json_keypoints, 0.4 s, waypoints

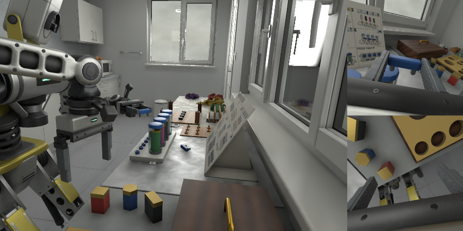R 361 -240 181, 0 0 -100, -30 -95 0, 110. L 357 229 203, 79 -62 0, -62 -79 0, 57. Base. Camera 616 -694 420, -14 96 -24, 99 15 3
{"right": {"points": [361.0, -239.8, 300.7, 380.1, -177.5, 180.8, 341.3, -301.6, 180.6]}, "left": {"points": [262.8, 302.6, 202.7, 333.8, 198.5, 202.8, 381.0, 258.9, 202.7]}, "base": [0.0, 0.0, 0.000]}

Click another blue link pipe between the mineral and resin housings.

{"right": {"points": [360.9, -239.8, 300.6, 380.0, -177.4, 180.7, 341.3, -301.6, 180.5]}, "left": {"points": [229.2, 280.6, 133.6, 339.2, 222.2, 134.0, 353.5, 287.3, 133.6]}}
